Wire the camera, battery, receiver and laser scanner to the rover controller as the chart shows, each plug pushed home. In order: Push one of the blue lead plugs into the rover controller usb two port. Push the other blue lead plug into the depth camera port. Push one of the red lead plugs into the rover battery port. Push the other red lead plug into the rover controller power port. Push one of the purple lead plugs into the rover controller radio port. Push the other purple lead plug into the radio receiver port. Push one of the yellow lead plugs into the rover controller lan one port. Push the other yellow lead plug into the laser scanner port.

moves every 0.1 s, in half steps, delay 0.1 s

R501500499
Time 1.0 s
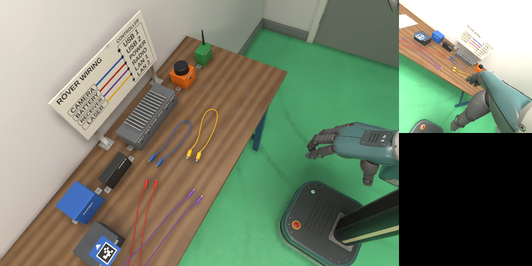C562 R556635296500600499418501557096t515488623i521606624m504606625r487607622l472604602e591583364

Rm500498500
Ri498500500m500481499r500489501l500498501
Ri496500500m500456485r500458494l502476507
Ri495500500m502446462r502437467l506446496
Rm502461457r503451448l507440468
Ri498500500m502484471l505464455
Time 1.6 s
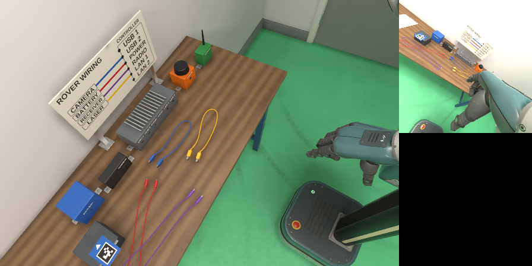C562 R556635296500600499418501557075t515488623i516605624m505551598r489548601l476560605e591583364

Rl501491466
Rm500499494l500501485
Rm500500495r500501495
Rl500500497
R500500497499498501500
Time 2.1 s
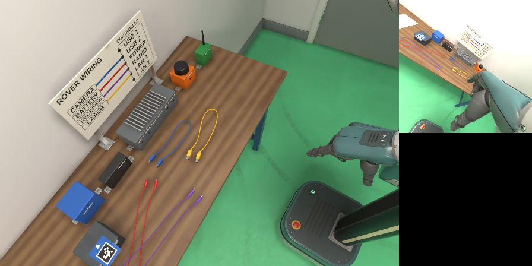C562 R556635296500600499418501557072t515488623i515606624m506543575r490540568l479539561e591583364

R494498495496494502500
R488498492493488502500
R484496488490484505500
R478496485486480506500
R474492481485474508500
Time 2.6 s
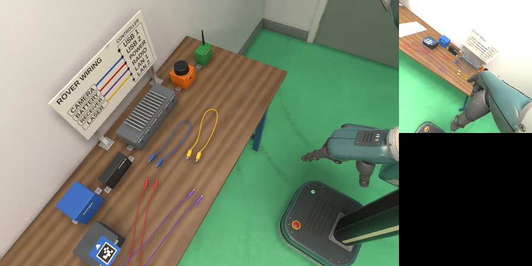C562 R553635294498600493413502548072t515488623i515606624m506543574r490540566l478539559e590585366

R470490480482470511500
R467486480481466515500
R462482479481464518500
R458474480480460522500
R458468480478458526500e478554553
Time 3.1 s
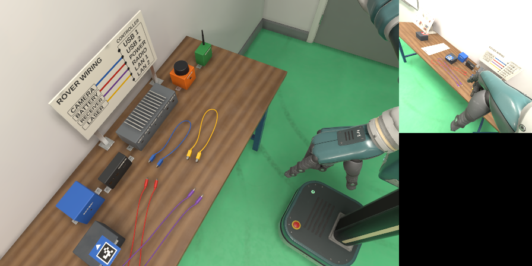C562 R543631289491597476402496520072t515488623i515606624m506543574r490540566l478539559e586592376

R458462486478456532500e479560557
R459458491479456540500e481566559
R460452498480456547500e484574561
R465450505482458554500e488582560
R468448517485460560500e492590561
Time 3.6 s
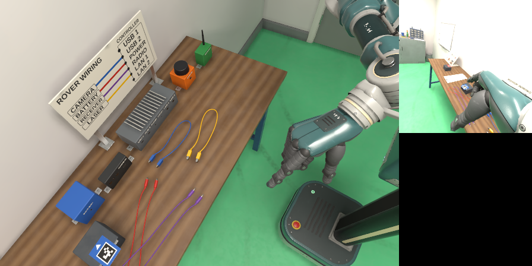C562 R531619286474584452409462484072t515488623i515606624m506543574r490540566l478539559e580608390

R474446528487464567500e496598560
R482450540490470573500e503604558
R489456550494476579500e510608553
R499464557499482586500e516616548
R509478563502488589500
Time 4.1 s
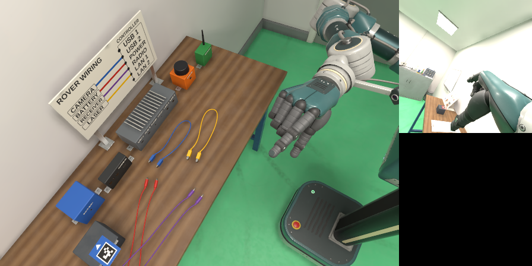C562 R524605296444552436459415468072t515488623i515606624m506543574r490540566l478539559e580633405

R519492567506496593500
R532508568510502594500
R543526565516508597500
R550542561522514597500
R554560556529522601500
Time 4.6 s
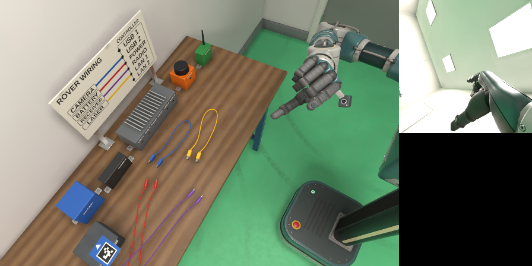C562 R531605314421497439536417457072t515488623i515606624m506543574r490540566l478539559e590664416

R555574552537530603500
R547582549546540606500
R531584548553548604500
R517582549559554601500
R505578551564554598500
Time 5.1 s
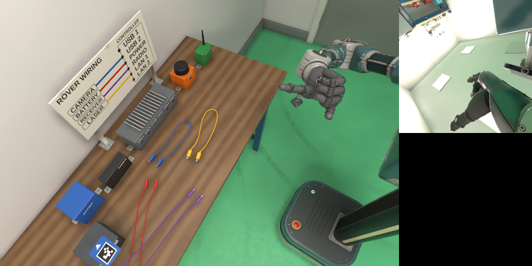C562 R543623330431445453558497419072t515488623i515606624m506543574r490540566l478539559e611687420

R498576552570552592500
R491572557572550587500
R489568558573546582500e561504514
R488568563578540578500
R488570565582534571500
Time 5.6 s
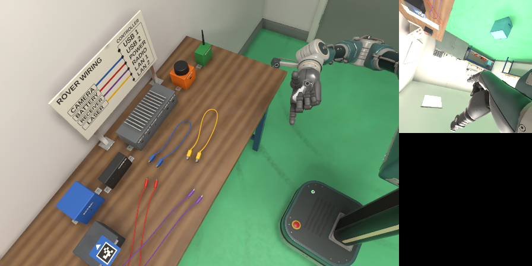C562 R543643345461435435488573433072t515488623i515606624m506543574r490540566l478539559e630690425

R490570570583528564500
R491570574585522558500e550486511
R494568577587516551500e547488508
R497568579586512542500e544486508
R501566583583510534500e544484508
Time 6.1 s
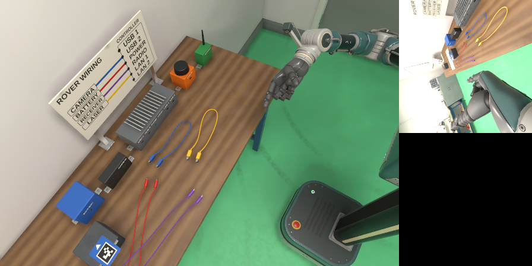C562 R541664365471481406436576505072t515488623i515606624m506543574r490540566l478539559e644687428

R506562588580506528500e543484507
R510556586579502521500e538482506
R513550586576500516500e537482504
R514544584570500510500e535482503
R518540583565498506500e531484502
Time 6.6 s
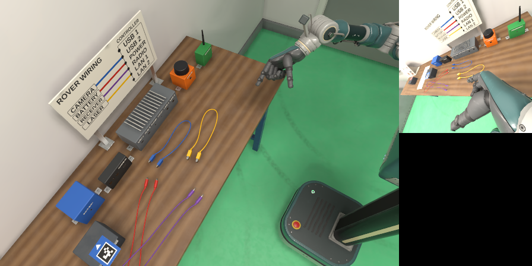C562 R543682390467542415422539550072t515488623i515606624m506543574r490540566l478539559e654683430

R521532577561496502500e528486502
R521526571554496498500e526488502
R521520566547498497500e523486502
R520516557541498497500e521488501
R519512547537498496500e518490501
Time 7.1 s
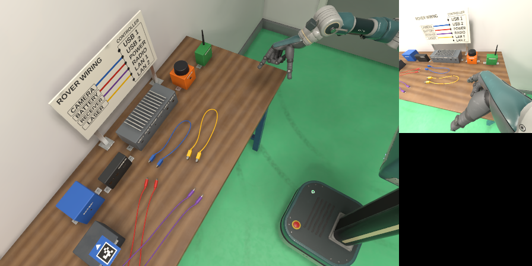C562 R549691412469578445420511559072t515488623i515606624m506543574r490540566l478539559e661679430

R515508539530498495500e513490501
R512504531523498496500e511494500
R511502521516498498500
R506502511510500498500
R503500503
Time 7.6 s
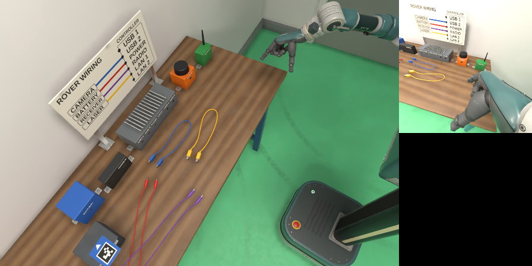C562 R553694422473589462419500559072t515488623i515606624m506543574r490540566l478539559e665677430

hold
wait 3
R500498494
hold
R500498494
hold
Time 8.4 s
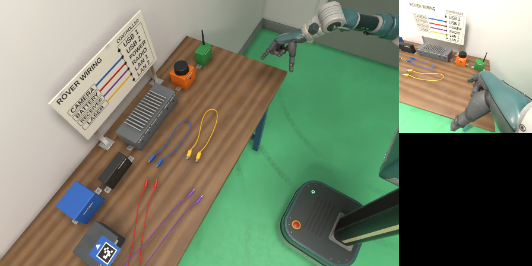C562 R553694422473589463419500559072t515488623i515606624m506543574r490540566l478539559e665677431

hold
R497518500t500502500i500499500
R494542503t500507502i500493502
R490568507t500512501i500488501
R488584510t500515501i500485501
R486590512i500488500
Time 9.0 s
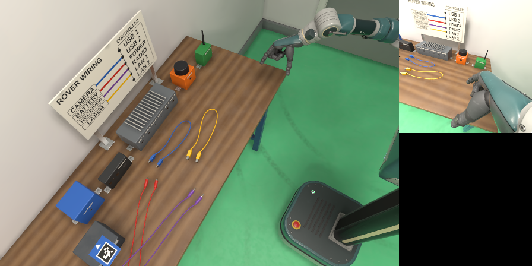C562 R552702423473589463419500559061t515495625i515598626m506543574r490540566l478539559e665680429

R488584510t500510500i500488500
R490564507t500511500i500488500
R494542503501500501500t500511500i500488500
R497520500t500510500i500488500
Rt500509500i500489500
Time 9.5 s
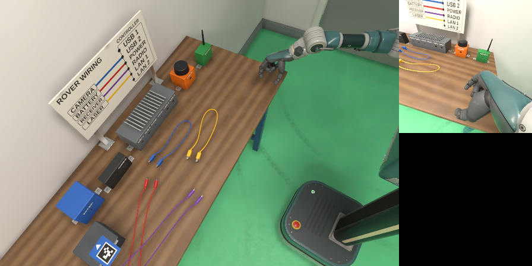C562 R549722426473589463419500558031t515514625i515577626m506543574r490540566l478539559e664686426

Rt500509500i500495500
Rt500503499i500495499
Rt501515496i502483495m500500498r500501498l501501499
Rt500503500i500499500m500500501r500501500l501500500
Rt500509499i500494499m500500499r500500499l500500499 B502504500
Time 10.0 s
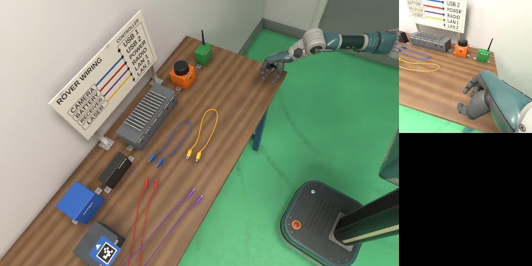C562 R549722426473589463419500558011t515527624i516562624m506543573r490540566l479539559e664687426

Rt499496501i498508502m500500501r500500501l500500501 B506510501
R498500496 B510518501
Ri499506501r500500501 B514525502
B518532502
B522538503
